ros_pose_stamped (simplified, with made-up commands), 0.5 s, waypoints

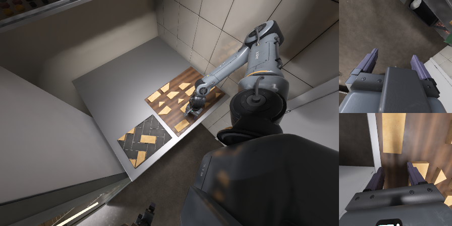R 179 -399 69, 1 7 -100, 98 -21 0, 63. L 170 250 37, 0 0 -100, 0 -100 0, 94. Base. Head -64 67. Camera 185 -52 842, 17 -35 -92, -90 -43 0
right_pose: {position: {x: 0.1787, y: -0.3988, z: 0.0687}, orientation: {x: -0.777, y: -0.629, z: -0.028, w: 0.023}}
right_gripper: {position: 0.0626}
left_pose: {position: {x: 0.1697, y: 0.2497, z: 0.0369}, orientation: {x: 1.000, y: 0.000, z: 0.000, w: 0.001}}
left_gripper: {position: 0.0940}
base: {forward: 0.0000, left: 0.0000, turn_left: 0.000}
head: {pan: -1.121, tilt: 1.170}

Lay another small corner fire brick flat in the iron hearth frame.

right_pose: {position: {x: 0.1029, y: -0.5632, z: 0.0628}, orientation: {x: -0.843, y: -0.537, z: -0.001, w: 0.001}}
left_pose: {position: {x: 0.1696, y: 0.2495, z: 0.0367}, orientation: {x: 1.000, y: 0.000, z: 0.000, w: 0.000}}
head: {pan: -1.120, tilt: 1.170}
